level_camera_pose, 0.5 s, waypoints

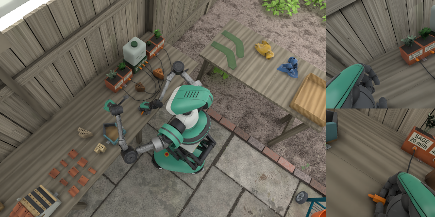R -42 1681 733, -12 97 -21, -86 1 52, 4, tips 17 32 107, 18 58 109, 7 43 75, -10 40 66, -22 39 59. L -228 1373 635, 15 97 18, 79 -1 -61, 17, tips 17 -25 106, 17 -70 108, 6 -43 74, -10 -40 66, -22 -39 60. Base. Camera 1678, 7 91 42, 100 -8 0
R490920433488597479414501552004t500500500i500500500m500500500r500500500l500500500 L443843409515597518579499439017t500500500i500500500m500500500r500500500l500500500 B500500500

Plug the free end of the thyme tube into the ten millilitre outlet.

R490918434488597479414501552000t504528480i506475478m500500495r500500495l501500497 Lt500501500i500499500l500499500
